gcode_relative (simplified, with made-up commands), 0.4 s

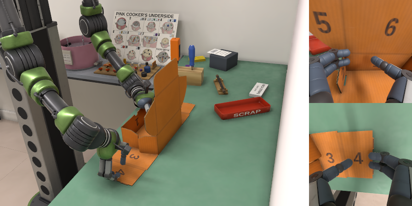R 509 -246 23, 11 19 -98, 7 -98 -18, 34, tips 0 -26 130, 12 25 131, -12 25 130. L 529 65 91, 99 -3 -13, -3 -100 -1, 44, tips 0 31 129, 12 -30 131, -12 -30 131. Base. Camera 1039 -850 696, -47 74 -48, 86 51 -5

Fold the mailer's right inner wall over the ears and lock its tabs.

T1 G91 G1 X-1.9 Y-6.5 Z-4.7 A-0.1 B2.0 C-0.1 S34.0
T2 G91 G1 X0.0 Y0.0 Z0.0 A0.0 B0.0 C0.0 S44.5
